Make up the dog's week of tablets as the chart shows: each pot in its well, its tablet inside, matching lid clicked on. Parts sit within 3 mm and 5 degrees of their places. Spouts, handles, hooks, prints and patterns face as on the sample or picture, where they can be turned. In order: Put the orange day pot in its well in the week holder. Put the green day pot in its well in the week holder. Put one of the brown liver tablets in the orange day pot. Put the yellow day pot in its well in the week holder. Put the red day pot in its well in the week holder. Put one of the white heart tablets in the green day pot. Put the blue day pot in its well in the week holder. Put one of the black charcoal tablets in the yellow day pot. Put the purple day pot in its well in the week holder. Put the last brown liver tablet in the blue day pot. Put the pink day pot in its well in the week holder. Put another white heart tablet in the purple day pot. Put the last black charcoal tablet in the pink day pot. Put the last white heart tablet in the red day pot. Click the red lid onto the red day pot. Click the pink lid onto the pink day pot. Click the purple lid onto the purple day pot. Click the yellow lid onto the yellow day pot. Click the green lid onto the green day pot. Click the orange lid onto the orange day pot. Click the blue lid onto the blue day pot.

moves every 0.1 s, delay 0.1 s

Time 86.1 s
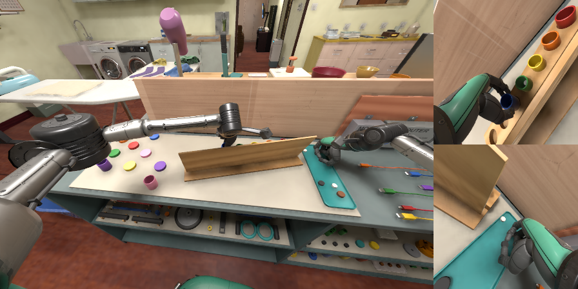C543 R601614343501600491486509599005t518532606i519560608m506545563r490542556l478541551e617561240 L508598350482598504479500402032t515477624i524431626m506430625r490457556l478458551e428547304 E512534

L499504500499500494500
L495505501498500489500
L492506501497500487500e476504491
L492506501498500488500e478503491
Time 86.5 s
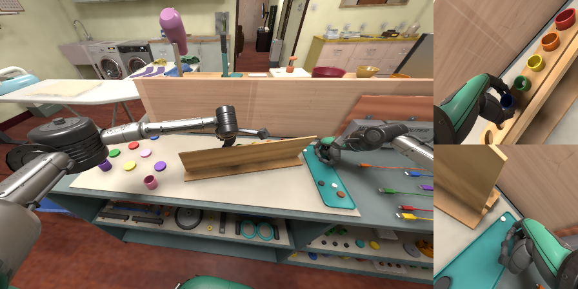C543 R601614343501600491486509599005t518532606i519560608m506545563r490542556l478541551e617561240 L508600350489599503479500402032t515477624i524431626m506430625r490457556l478458551e425549303 E512534

L495503501499500492500
hold
hold
hold
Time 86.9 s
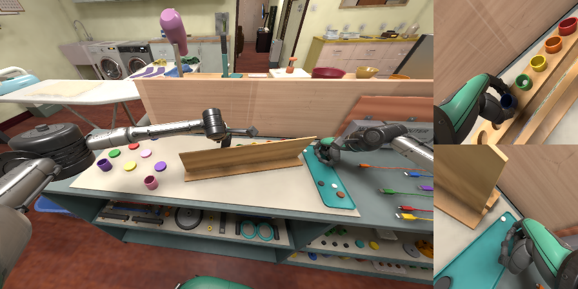C543 R601615343501600491486509599005t518532606i519560608m506545563r490542556l478541551e617561240 L506602351501600500479501402032t515477624i524431626m506430625r490457556l478458551e419550301 E512534

hold
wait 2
R500491499 L500499500500501500500t501494499i499504499m500503499
R499480499 L500499500500502500500t501500500i500501500m500501500
R499463500 Lt500501500i500499500m500499500
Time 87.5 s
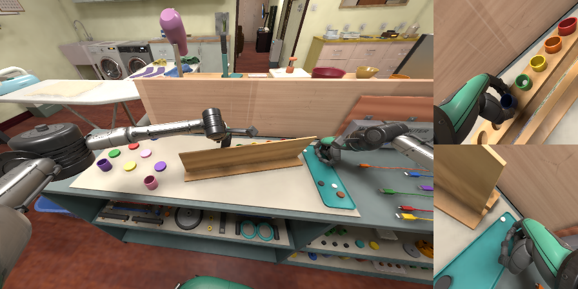C543 R601613343501600491486509599005t518532606i519560608m506545563r490542556l478541551e617561240 L506602351500600500478500402032t515478624i524431626m506430625r490457556l478458551e419550301 E512534

R498451501500501500500e505483503 Lt500501500i500498500m500498500
R497443500500502500500e505480504 L500499499t500501500i500497500m500497500
R497442500500502500500 L500496500t500499500i500500499m500499500
R497441500500502500500 L500488500t500505500i500494500m500495500r500501501l500501501
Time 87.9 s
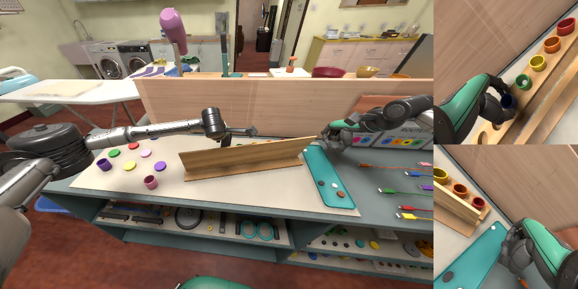C543 R600593343501600491488509599005t518532606i519560608m506545563r490542556l478541551e619555241 L506601350500600500478500403037t515480624i524428626m506428625r490457556l478458551e418550301 E512534

R494443501500502500500 L497481499i500493500m500495500r500500503l501503503
R485446502500502500500 L483479498r500501505l500501504
R473453505500503500500 L465482497i499498500r500503505l501501503
R458468508 L450490496r500502506l501500505e458490478
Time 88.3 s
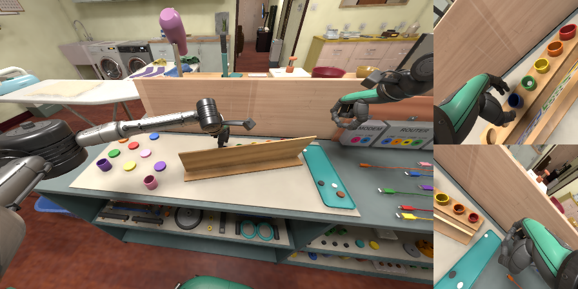C543 R596571344501600492491508599005t518532606i519560608m506545563r490542556l478541551e618548245 L502594350500600501478501403047t515484624i524422626m506423625r490458560l478460554e416548300 E512534

R448484509499502500500 L443496495499500500500r500500503e454489472
R443495510499502500500 L440499495r500499503l500500504
R443500511500502500500e480498527 L440501494r500500502
R443501511500502500500 L440500494
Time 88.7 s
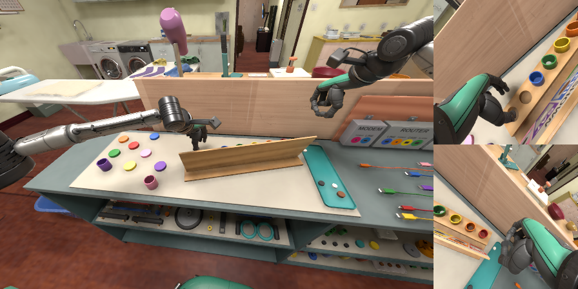C543 R575564348501600491494509599005t518532606i519560608m506545563r490542556l478541551e612546256 L479593348500600500478500403047t515484624i524422626m506423625r490459564l479461558e398544289 E512534

R443501511500502500500 L440500494
R443502511501502500500 L440500495500499500500
R444506510501502500500 L440501495
R450518509500503500500 L440500495
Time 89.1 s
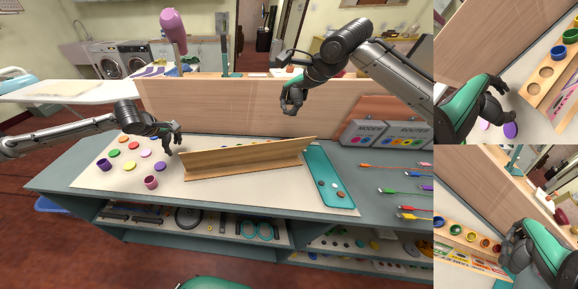C543 R552565352501600491497509600005t518532606i519560608m506545563r490542556l478541551e602546267 L455593346500600501478501402047t515484624i524422626m506423625r490459566l478461559e383541272 E512534

R458531508500503500500 L441500494
R473545505e487516505 L441500494
R487552503500502501500e496520497 L441500494499499500500
R497552501501502501500e501521494 L440500494
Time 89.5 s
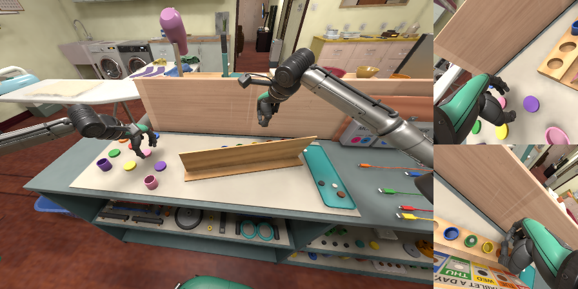C543 R537579355501600491501509600005t518532606i519560608m506545563r490542556l478541551e592550273 L431593344500600500478501402047t515484624i524422626m506423625r490459566l478461559e375536254 E512534

R500547500501502500500 L440500494
R500534500 L440500494500500501500
R500521500500501500500 L441500494e498496476
R500510500 L445500494
